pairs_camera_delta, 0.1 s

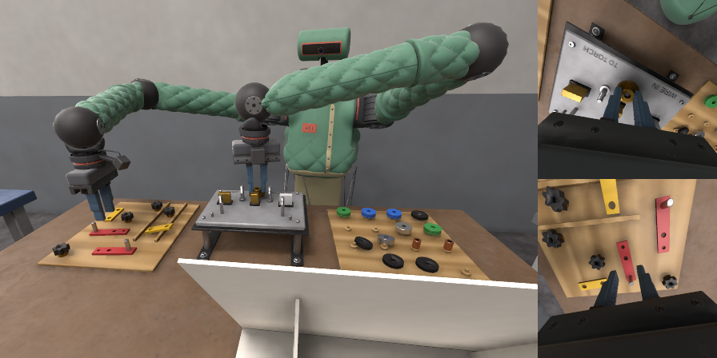R -407 80 632, 1 93 38, 4 38 -93, 32. L -30 21 655, 1 92 39, 99 -7 16, 21. Camera 376, -1 -92 -38

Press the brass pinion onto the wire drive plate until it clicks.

R: position x=+0 y=+0 z=+0 rotation rx=+0.0 ry=+0.0 rz=-0.1 | L: position x=+0 y=+3 z=+3 rotation rx=-0.1 ry=+0.0 rz=+0.0 grip=-21
